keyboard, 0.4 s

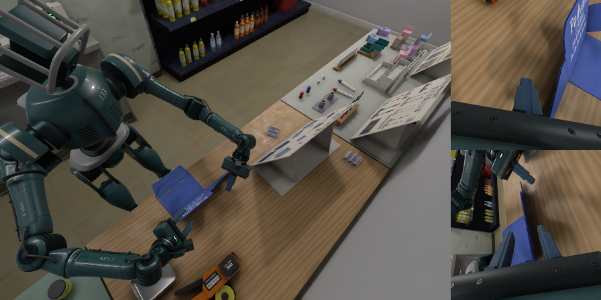R -147 741 225, 29 54 79, 53 60 -60, 40. L 0 825 377, -34 72 -61, -88 -1 48, 0. Base. Camera 866, -1 82 57, 100 2 0

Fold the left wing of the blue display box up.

R> a7 f40 w31 i1 x20 L> a24 f18 w18 e1
